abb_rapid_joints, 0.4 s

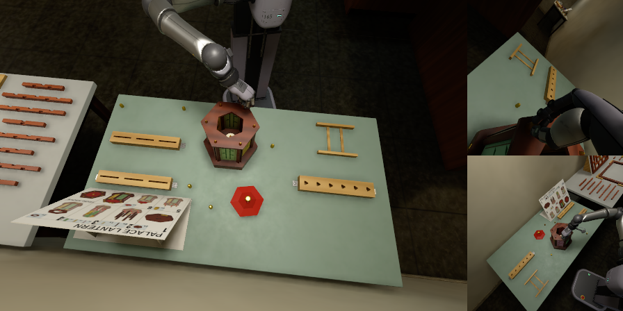R joints 106 72 77 110 -71 -55 -22, 473 -172 233, 1 1 -100, 56 83 1, 2, tips 12 31 104, 20 43 105, 5 47 105, -9 34 53. Torso joints 766. Base. Camera 902 -283 865, -35 6 -93, 15 99 1
MoveAbsJ [106.2,71.9,76.6,110.2,-71.4,-54.8,-22.2], vmax, fine, tool0;
g_MoveTo 1.7;
Set_thumb [12.4,30.9,104.0];
Set_index [20.2,43.0,105.1];
Set_middle [4.9,47.2,104.9];
Set_ring [-8.7,34.1,52.8];
Set_torso [766.0];
Set_base [0.0,0.0,0.0];

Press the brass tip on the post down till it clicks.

MoveAbsJ [109.5,74.3,79.0,108.2,-64.0,-63.3,-31.3], vmax, fine, tool0;
g_MoveTo 40.1;
Set_thumb [12.6,13.5,104.4];
Set_index [20.3,65.3,105.7];
Set_middle [5.0,65.3,105.5];
Set_ring [-8.7,34.1,55.3];
